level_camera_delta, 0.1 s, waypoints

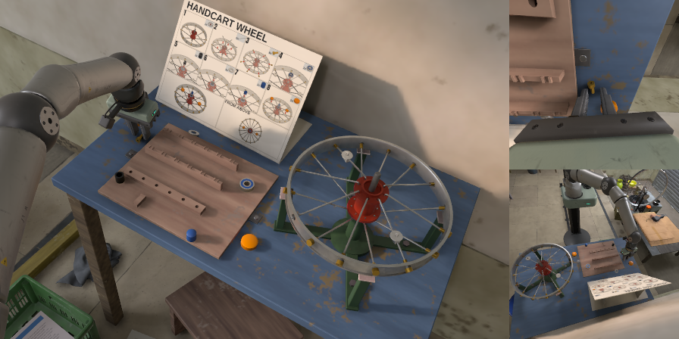R -207 909 904, 7 98 17, -93 0 37, 22. Camera 916, 6 75 66, 100 -9 0

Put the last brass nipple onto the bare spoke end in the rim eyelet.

R493496481483498507500
